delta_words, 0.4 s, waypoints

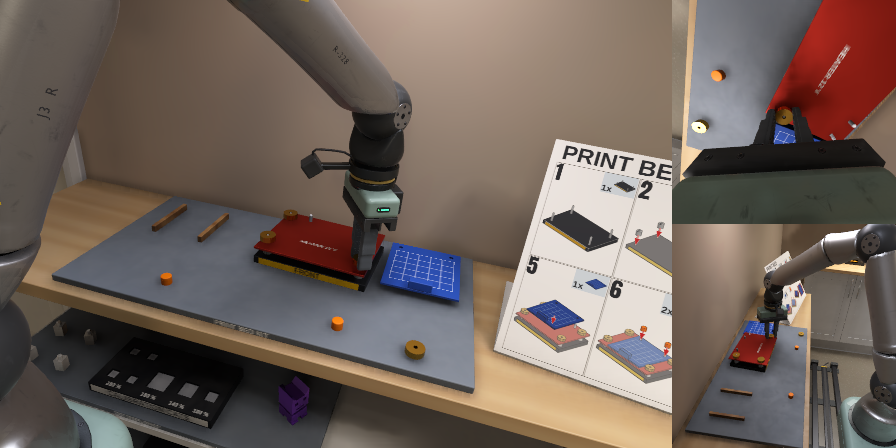R 71 348 564, 0 100 0, -24 0 97, 24. Camera 1261, 4 46 88, 100 -9 0

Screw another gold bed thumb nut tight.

R right 1 down 1 cw 50 close 11
